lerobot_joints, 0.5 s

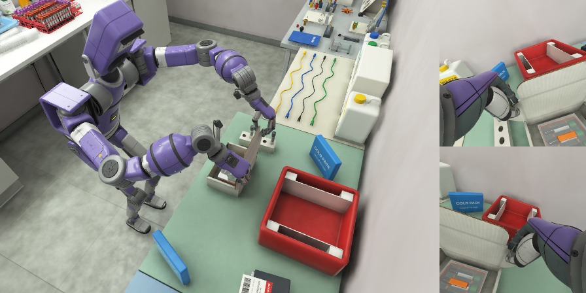R joints 113 28 -60 74 -121 77 -129, 692 -107 173, 1 28 -96, 99 -11 -2, 10, tips 15 34 125, 21 59 126, 4 59 125, -12 60 122. L joints 127 32 -85 73 75 -65 55, 693 107 176, 1 -28 -96, -100 -10 2, 11, tips 15 -34 125, 21 -59 125, 4 -60 125, -12 -60 122. Torso joints 374. Base. Camera 872 -670 993, -27 59 -76, 91 42 0
{"right_j1.pos": 113.0, "right_j2.pos": 28.2, "right_j3.pos": -60.4, "right_j4.pos": 73.7, "right_j5.pos": -121.3, "right_j6.pos": 77.4, "right_j7.pos": -128.9, "right_grip.pos": 10, "right_thumb_x.pos": 15.0, "right_thumb_y.pos": 34.3, "right_thumb_z.pos": 124.6, "right_index_x.pos": 20.8, "right_index_y.pos": 59.4, "right_index_z.pos": 125.7, "right_middle_x.pos": 4.0, "right_middle_y.pos": 59.2, "right_middle_z.pos": 125.5, "right_ring_x.pos": -12.5, "right_ring_y.pos": 60.3, "right_ring_z.pos": 121.9, "left_j1.pos": 127.0, "left_j2.pos": 31.9, "left_j3.pos": -85.0, "left_j4.pos": 73.1, "left_j5.pos": 74.9, "left_j6.pos": -64.7, "left_j7.pos": 55.3, "left_grip.pos": 11, "left_thumb_x.pos": 15.1, "left_thumb_y.pos": -33.8, "left_thumb_z.pos": 124.7, "left_index_x.pos": 20.9, "left_index_y.pos": -59.2, "left_index_z.pos": 125.5, "left_middle_x.pos": 4.1, "left_middle_y.pos": -60.0, "left_middle_z.pos": 125.2, "left_ring_x.pos": -12.2, "left_ring_y.pos": -60.1, "left_ring_z.pos": 121.8, "t1.pos": 374.2, "forward.pos": 0.0, "left.pos": 0.0, "turn_left.pos": 0.0}

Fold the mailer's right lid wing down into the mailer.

{"right_j1.pos": 115.0, "right_j2.pos": 24.7, "right_j3.pos": -63.5, "right_j4.pos": 73.6, "right_j5.pos": -129.4, "right_j6.pos": 87.7, "right_j7.pos": -106.4, "right_grip.pos": 10, "right_thumb_x.pos": 14.7, "right_thumb_y.pos": 34.1, "right_thumb_z.pos": 124.6, "right_index_x.pos": 20.8, "right_index_y.pos": 59.6, "right_index_z.pos": 125.7, "right_middle_x.pos": 4.1, "right_middle_y.pos": 59.3, "right_middle_z.pos": 125.6, "right_ring_x.pos": -12.5, "right_ring_y.pos": 60.2, "right_ring_z.pos": 121.9, "left_j1.pos": 128.7, "left_j2.pos": 27.9, "left_j3.pos": -87.4, "left_j4.pos": 73.3, "left_j5.pos": 67.0, "left_j6.pos": -75.6, "left_j7.pos": 79.9, "left_grip.pos": 11, "left_thumb_x.pos": 15.2, "left_thumb_y.pos": -33.8, "left_thumb_z.pos": 124.7, "left_index_x.pos": 20.9, "left_index_y.pos": -59.3, "left_index_z.pos": 125.5, "left_middle_x.pos": 4.1, "left_middle_y.pos": -59.9, "left_middle_z.pos": 125.2, "left_ring_x.pos": -12.2, "left_ring_y.pos": -60.1, "left_ring_z.pos": 121.8, "t1.pos": 375.9, "forward.pos": 0.0, "left.pos": -0.2, "turn_left.pos": 0.0}
